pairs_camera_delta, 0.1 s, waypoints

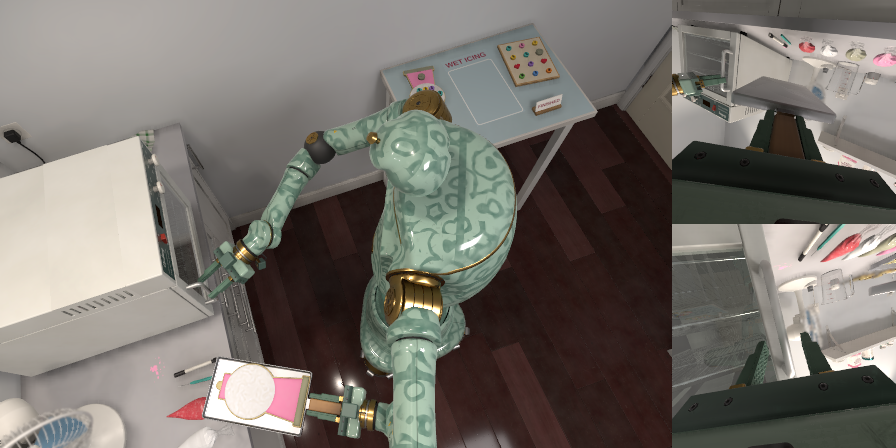R -345 168 1259, -74 68 3, 62 69 -37, 46. L -55 440 1135, -97 -8 23, -17 90 -40, 28. Base. Camera 1428, -8 -42 -91

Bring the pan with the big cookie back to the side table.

R: position x=+17 y=-12 z=-2 rotation rx=+0.0 ry=+0.0 rz=+0.2 | L: position x=+1 y=-2 z=-2 rotation rx=+0.0 ry=-0.6 rz=+0.3 grip=-10 | base forward=+0 left=+0 turn_left=+0.0
